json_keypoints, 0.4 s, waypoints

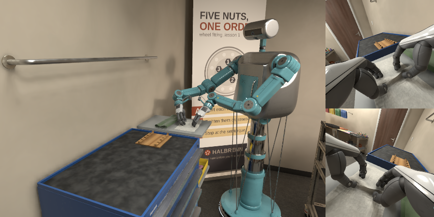R 537 -68 976, -30 29 -91, 60 80 5, 22, tips 16 35 121, 21 68 124, 5 76 124. L 480 -26 976, 37 -22 -90, -60 -80 -5, 27, tips 16 -32 122, 21 -70 124, 5 -78 124. Base. Camera 1006 1283 1439, -22 -94 -24, -97 23 -1
{"right": {"points": [573.9, -103.1, 1085.0, 524.8, -85.2, 975.0, 550.1, -51.6, 977.2], "thumb": [16.3, 34.7, 120.9], "index": [20.7, 67.7, 123.8], "middle": [5.0, 76.0, 123.7]}, "left": {"points": [435.2, 0.2, 1084.6, 465.9, -44.7, 975.1, 493.8, -7.5, 977.6], "thumb": [16.4, -32.3, 121.7], "index": [20.8, -70.0, 123.8], "middle": [5.0, -77.8, 123.9]}, "base": [0.0, 0.0, 0.000]}

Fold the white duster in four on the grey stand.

{"right": {"points": [574.0, -103.1, 1084.3, 517.0, -95.8, 973.5, 558.1, -41.0, 977.2], "thumb": [14.9, 15.7, 124.3], "index": [21.5, 78.1, 125.6], "middle": [3.5, 79.5, 126.6]}, "left": {"points": [436.0, -0.2, 1083.8, 460.4, -53.5, 973.8, 500.7, 0.4, 977.3], "thumb": [14.9, -14.8, 124.0], "index": [20.9, -77.9, 124.7], "middle": [3.9, -77.3, 125.5]}, "base": [0.0, 0.1, 0.000]}
